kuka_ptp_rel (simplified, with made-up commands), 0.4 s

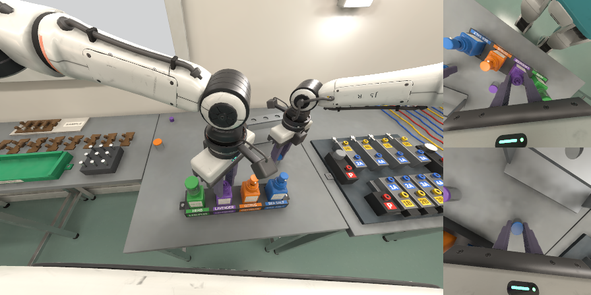R joints 107 33 -125 94 -76 64 20, 487 -189 28, 0 0 -100, 56 -83 0, 30. L joints 110 14 -103 115 105 -75 147, 324 4 115, 0 0 -100, -76 65 0, 33. Torso joints 372. Base. Camera 147 3 486, 64 3 -77, 4 -100 0

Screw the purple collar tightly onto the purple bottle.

R: PTP_REL {A1 0.05, A2 0.03, A3 0.01, A4 0.03, A5 0.02, A6 0.03, A7 -0.01}
R: GRIP(17.6)
L: PTP_REL {A1 -3.24, A2 0.43, A3 3.05, A4 0.06, A5 -2.04, A6 -3.33, A7 -48.36}
L: GRIP(17.7)
